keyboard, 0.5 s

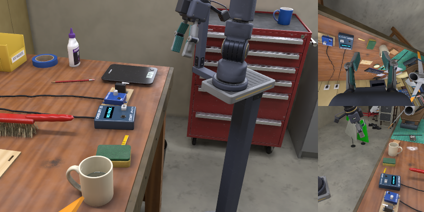R 72 307 838, -26 94 -24, 37 -14 -92, 59. Camera 604, 2 50 87, 100 -3 0

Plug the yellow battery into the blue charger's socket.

> a54 f39 s19 k23 e19 j3 x23
